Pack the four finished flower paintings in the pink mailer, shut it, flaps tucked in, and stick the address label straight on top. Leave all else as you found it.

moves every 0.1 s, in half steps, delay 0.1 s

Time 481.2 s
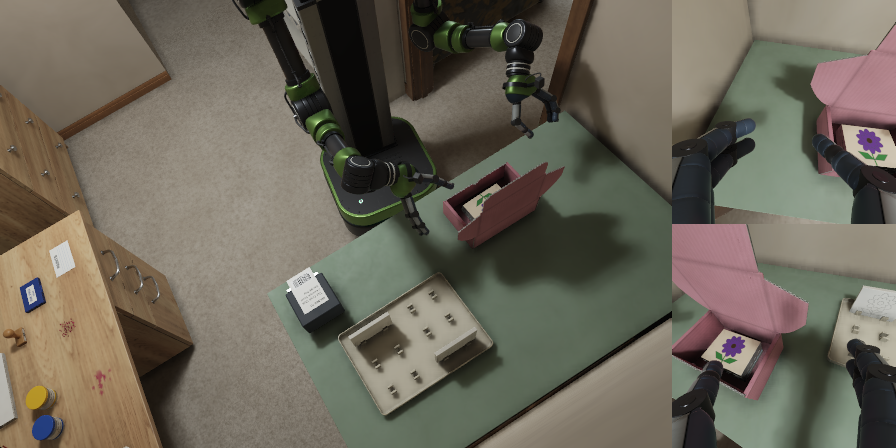C562 R510791401564564458446500416126t500425646i512574647m488574647e429778485 L585791456542564436416500445060t500539645i512462646m488462646e520790557

R497498494 B498502499
R497498497 L496498498 B499502500
L496498498
R497498500
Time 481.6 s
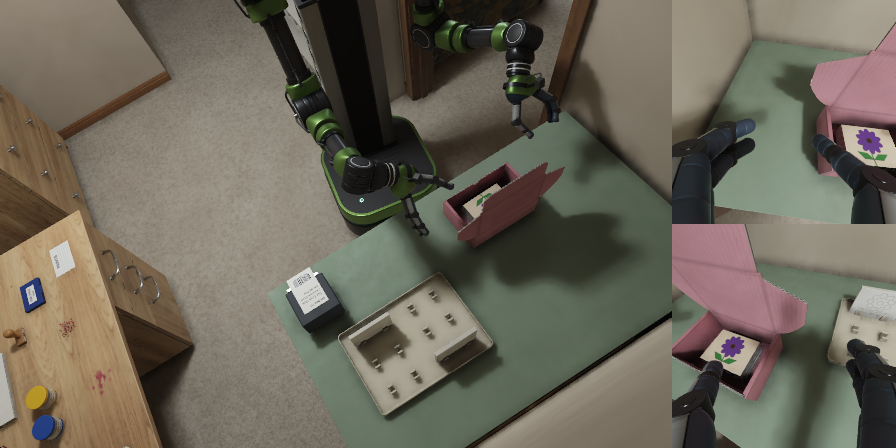C562 R510791400564564458446500416126t500425646i512574647m488574647e430777485 L585791456542564436416500445060t500539645i512462646m488462646e521790558

hold
hold
hold
hold
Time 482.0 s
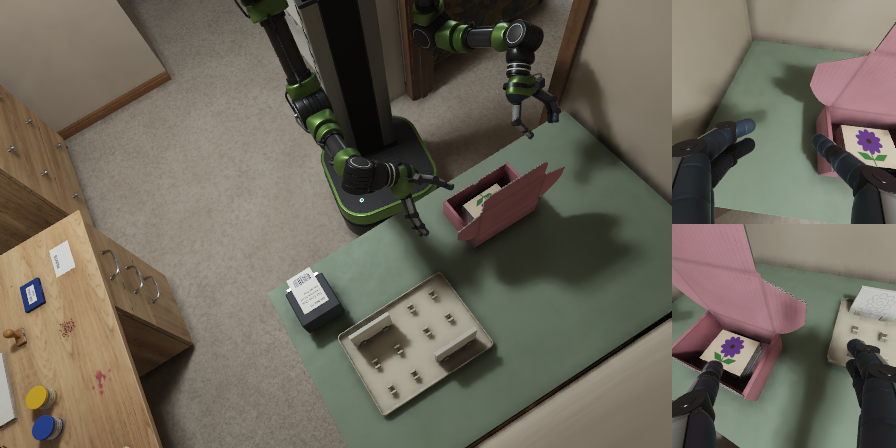C562 R510791400564564458446500416126t500425646i512574647m488574647e430777485 L585791455542564436416500445060t500539645i512462646m488462646e521790557

R510498490t500502500i500498500m500498500 L501498483500514500500t500498500i500502500m500502500
R522500477t500510500i500490500m500490500 L503498462500528500500t500497500
R532500467500498500500t500512500i500488500m500488500 L507498437500546500500t500489498i500508499m500508499
R535504464t500511500i500489500m500489500 L510500420500558500500t500497500i500502500m500502500
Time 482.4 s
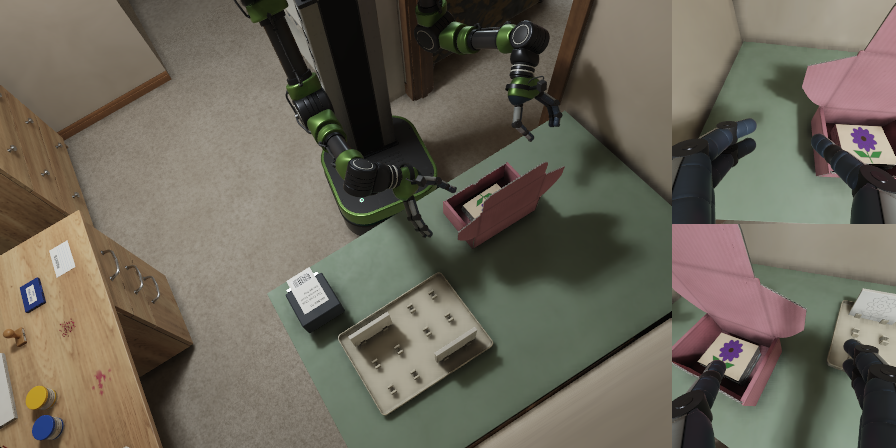C562 R513791397564564459446500416116t500433646i512565647m488566647e432775481 L585791450532565431409500458054t500535645i512464646m488464646e527788552

R537504463t500510499i500490499m500489499 L510500411500560500500t500490498i500509499m500509499
R537504466t500510500i500489500m500489500 L509500413500552500500t500504501i500498501m500498501
R534502472t500511500i500489500m500489500 L506500421500538500500
R528504477t500511500i500488500m500488500 L505502429500526500500
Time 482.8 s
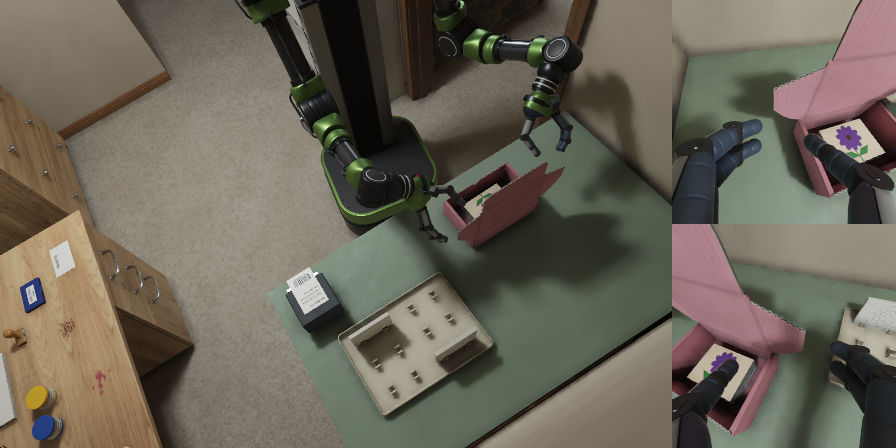C562 R521792390565564459446500416091t500445646i512553647m488553647e436769475 L587792433508565424401500490049t500533645i512467646m488467646e542782537

R525504480t500511500i500489500m500488500 L504504439500516500500
R523504481t500511500i500489500m500489500 L505506446
R523504481t500511500i500489500m500489500 L505506452t500501500
R522504482t500503500i500497500m500497500 L503506459
